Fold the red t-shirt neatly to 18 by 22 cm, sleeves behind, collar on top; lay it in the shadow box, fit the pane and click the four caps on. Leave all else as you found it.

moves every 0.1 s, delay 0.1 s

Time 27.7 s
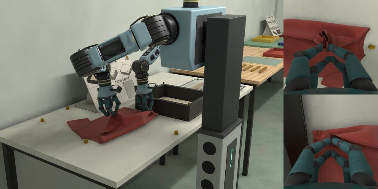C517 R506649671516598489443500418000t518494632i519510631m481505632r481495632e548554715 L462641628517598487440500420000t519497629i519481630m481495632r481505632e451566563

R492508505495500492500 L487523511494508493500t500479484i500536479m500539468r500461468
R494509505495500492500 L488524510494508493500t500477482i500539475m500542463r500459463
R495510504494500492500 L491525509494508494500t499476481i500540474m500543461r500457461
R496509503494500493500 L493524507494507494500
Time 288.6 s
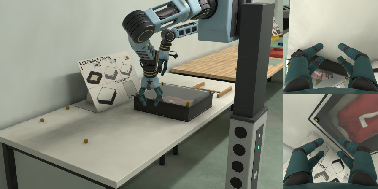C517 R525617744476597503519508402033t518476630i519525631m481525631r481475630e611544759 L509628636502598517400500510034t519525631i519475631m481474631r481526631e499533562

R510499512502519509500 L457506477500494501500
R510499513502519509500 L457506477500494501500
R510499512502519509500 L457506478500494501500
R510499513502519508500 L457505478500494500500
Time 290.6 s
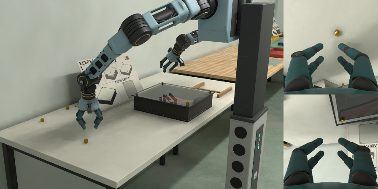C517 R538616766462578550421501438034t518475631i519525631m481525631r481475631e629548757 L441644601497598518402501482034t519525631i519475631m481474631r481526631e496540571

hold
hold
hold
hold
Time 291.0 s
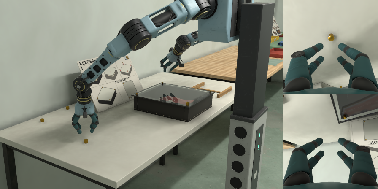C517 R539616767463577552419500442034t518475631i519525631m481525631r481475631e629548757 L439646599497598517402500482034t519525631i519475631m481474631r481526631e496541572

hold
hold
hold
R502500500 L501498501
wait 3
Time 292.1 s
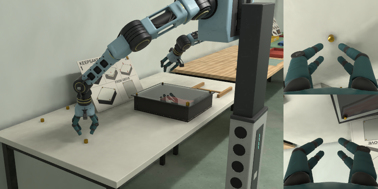C517 R539616767463577552419500442034t518475631i519525631m481525631r481475631e629548757 L439650599497598517402500482034t519525631i519475631m481474631r481526631e497544575

L502518498
L502515499
L502511499
L501507500
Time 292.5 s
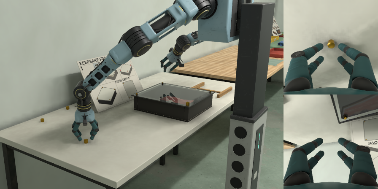C517 R539616767463577552419500442034t518475631i519525631m481525631r481475631e629548757 L439655599498598517402501482034t519525631i519475631m481474631r481526631e497549579

L501504500
hold
hold
hold
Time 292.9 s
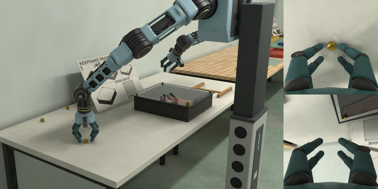C517 R539616767463577552419500442034t518475631i519525631m481525631r481475631e629548757 L439656599497598517402501482034t519525631i519475631m481474631r481526631e498551582

hold
Lt500489500i500510500
hold
Li500509500
Li500505500
Lt500498500i500505500
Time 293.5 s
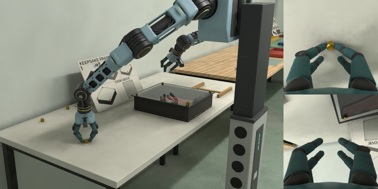C517 R539616767463577552419500442034t518475631i519525631m481525631r481475631e629548757 L439656599497598517402500482016t519515631i519484631m481474631r481526631e498551582

Lt499497500i500507500
Lt499495499i500509499
Lt499494498i500510498
Lt500493497i500511496
Lt500493496i500510495
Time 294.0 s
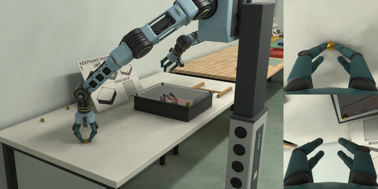C517 R539616767463577552419500442034t518475631i519525631m481525631r481475631e629548757 L439656599497598517402500482013t518515632i519485633m481474631r481526631e498551582

hold
hold
hold
hold
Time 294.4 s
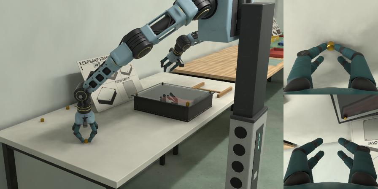C517 R539616767463577552419500442034t518475631i519525631m481525631r481475631e629548757 L439656599497598517402500482013t518514630i519485632m481474631r481526631e498551582

hold
L502497500500499501500
L502495500
L502491501
L504482505500500500500
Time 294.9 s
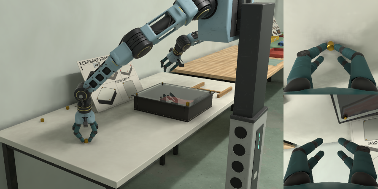C517 R539616767463577552419500442034t518475631i519525631m481525631r481475631e629548757 L439656599496598517402500481013t518514630i519485632m481474631r481526631e498549580

L507474510e493472480
L511469518
L515469525
L517470529
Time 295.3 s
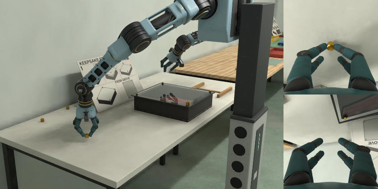C517 R539616767463577552419500442034t518475631i519525631m481525631r481475631e629548757 L441648602496599517402499482013t518514630i519485632m481474631r481526631e496540573

L518471532
L518475534
L519480536
L520484538
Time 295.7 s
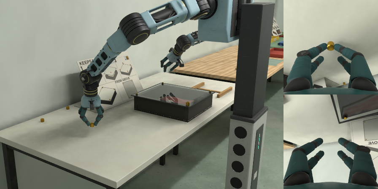C517 R539616767463577552419500442034t518475631i519525631m481525631r481475631e629548757 L446640612496599517402499482013t518514630i519485632m481474631r481526631e495534570

L521487539
L521488540e494494510
L521489540
L521488540
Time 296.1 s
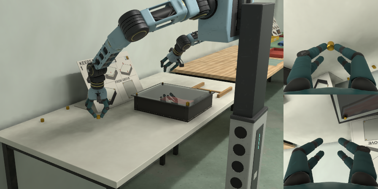C517 R539616767463577552419500442034t518475631i519525631m481525631r481475631e629548757 L452636625496599517402500481013t518514630i519485632m481474631r481526631e493532572

L521489539
L521489540
R501499500 L521489540
L521489540
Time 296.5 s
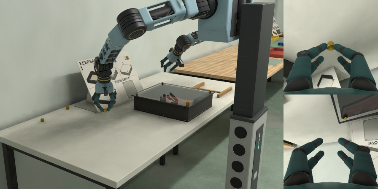C517 R539616767463577552419500442034t518475631i519525631m481525631r481475631e629548757 L458633637497599517402500481013t518514630i519485632m481474631r481526631e492532576

L521489539e493498520
L521489539
L521489539
L521491539
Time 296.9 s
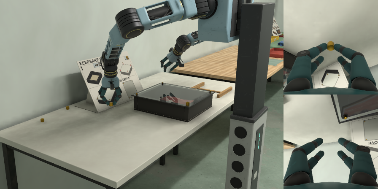C517 R539616767463577552419500442034t518475631i519525631m481525631r481475631e629548757 L464629650496598517402500482013t518514630i519485632m481474631r481526631e489532583

L521493540
L522495540
L522496540
L522496540
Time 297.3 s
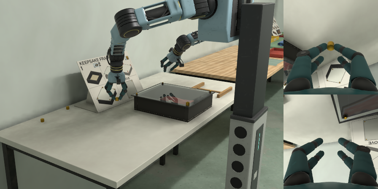C517 R539616767463577552419500442034t518475631i519525631m481525631r481475631e629548757 L470628661497599517402500482013t518514630i519485632m481474631r481526631e488533589

L521496540e499504533
L521497540e500503535
L521497540
L522497539
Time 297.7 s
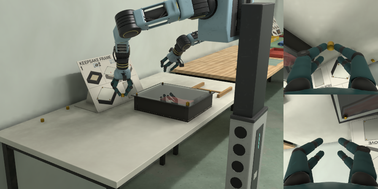C517 R539616767463577552419500442034t518475631i519525631m481525631r481475631e629548757 L477627676497599517402500482013t518514630i519485632m481474631r481526631e488534602

L522496540
L522497539
L522498539
L521500539
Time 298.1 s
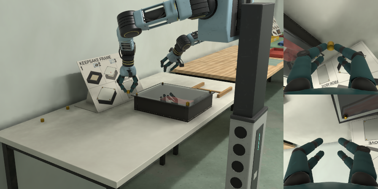C517 R539616767463577552419500442034t518475631i519525631m481525631r481475631e629548757 L484626688497599517402500482013t518514630i519485632m481474631r481526631e490536613

L521501540
L521502540e516506540
L520503538
L515502527
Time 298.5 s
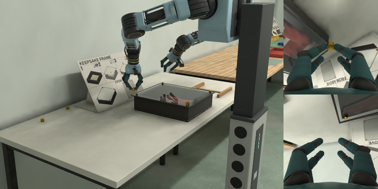C517 R539616767463577552419500442034t518475631i519525631m481525631r481475631e629548757 L489626700497599516402500482013t518514630i519485632m481474631r481526631e493538621

hold
hold
L501499500
hold
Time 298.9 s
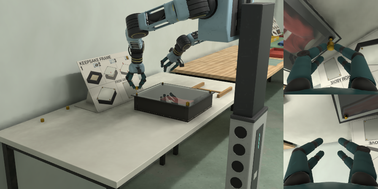C517 R539616768463577552419500442034t518475631i519525631m481525631r481475631e629548757 L493627707497599517402500482013t518514630i519485632m481474631r481526631e496539628

hold
hold
hold
hold
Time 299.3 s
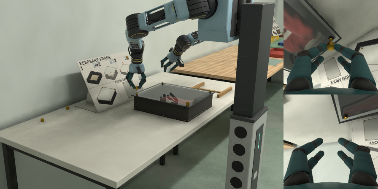C517 R539616767463577552419500442034t518475631i519525631m481525631r481475631e630548757 L493627707497598517402500482013t518514630i519485632m481474631r481526631e496539628

L500499497
hold
L500499497
hold
hold
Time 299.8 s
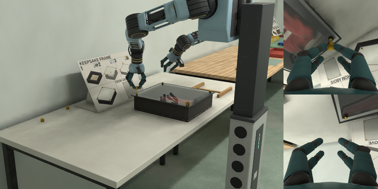C517 R539616767463577552419500442034t518475631i519525631m481525631r481475631e630548757 L493627706497598517402500482013t518514630i519485632m481474631r481526631e496539628

hold
L500501498
L500503497
L501505497
L501506497
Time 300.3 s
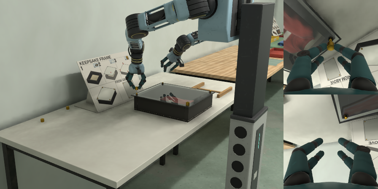C517 R539616767463577552419500442034t518475631i519525631m481525631r481475631e630548757 L493628706497598517402500482013t518514630i519485632m481474631r481526631e496540628

L501507498
L501507498
L501507498
L500506498
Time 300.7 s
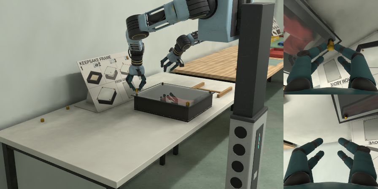C517 R539616767463577552419500442034t518475631i519525631m481525631r481475631e630548757 L493630706497599517402500482013t518514630i519485632m481474631r481526631e497541628

L500505499
L500504499
L501503499
L501503499
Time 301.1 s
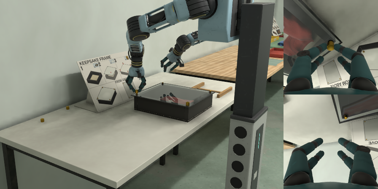C517 R539616767463577552419500442034t518475631i519525631m481525631r481475631e630548757 L493632706497599517402500482013t518514630i519485632m481474631r481526631e498542629

L501503499
L500503498
L500503498
hold
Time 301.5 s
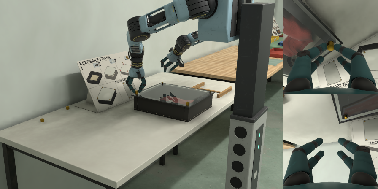C517 R539616768463577552419500442034t518475631i519525631m481525631r481475631e630548757 L493633706497598517402500482013t518514630i519485632m481474631r481526631e498543629

L500502498
hold
L500501499
L500501499
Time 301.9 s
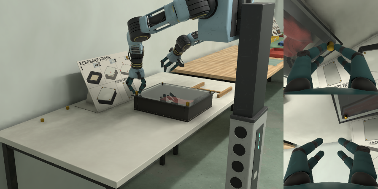C517 R539616768463577552419500442034t518475631i519525631m481525631r481475631e630548757 L493634706497599517402500482013t518514630i519485632m481474631r481526631e498543629

L500501499
L500501498
L501501498
hold
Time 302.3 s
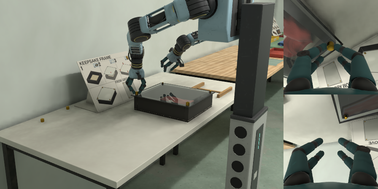C517 R539616767463577552419500442034t518475631i519525631m481525631r481475631e629548757 L493634706497598517402500482013t518514630i519485632m481474631r481526631e499543629

hold
Lt500505500i500497500
Lt500509500i500494500
Lt500511500i500492500
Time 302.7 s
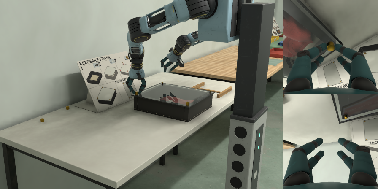C517 R539616767463577552419500442034t518475631i519525631m481525631r481475631e629548757 L493635706497599517402500482017t518517630i519484631m481474631r481526631e499543629

Lt500505500i500495500
L500499499t500499501i500499500
Lt500496501i500502500
hold
Lt501498500
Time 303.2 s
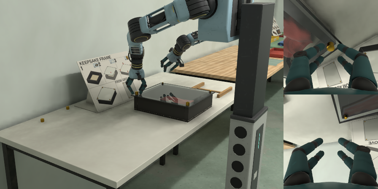C517 R539616767463577552419500442034t518475631i519525631m481525631r481475631e629548757 L493635706497599517402500482025t518521631i519480631m481474631r481526631e499543629

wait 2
L500495498
L501490498
L500486498
L500484499
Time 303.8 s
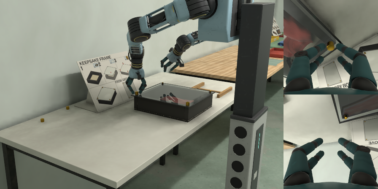C517 R539616768463577552419500442034t518475631i519525631m481525631r481475631e630548757 L493634706497598517402500482024t519520631i519480631m481474631r481526631e498543629

L496486499
L492489499
L487494498
L485499497
